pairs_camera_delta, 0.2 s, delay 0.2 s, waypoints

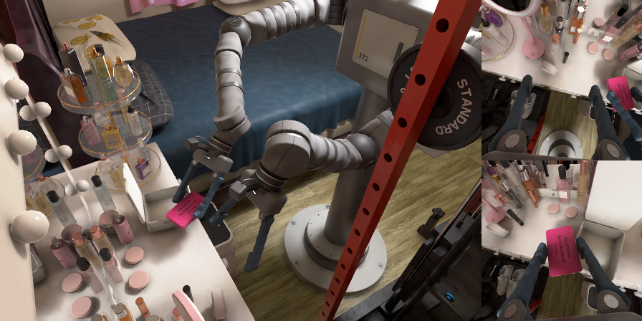R -139 120 880, -47 88 6, -77 -44 47, 64. L -17 177 716, -43 82 37, -56 -57 60, 124. Camera 787, -1 -72 -69

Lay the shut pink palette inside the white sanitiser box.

R: position x=-30 y=-21 z=+22 rotation rx=+0.1 ry=+13.4 rz=+13.1 grip=-5 | L: position x=-1 y=+0 z=+1 rotation rx=-0.2 ry=+0.1 rz=-0.1
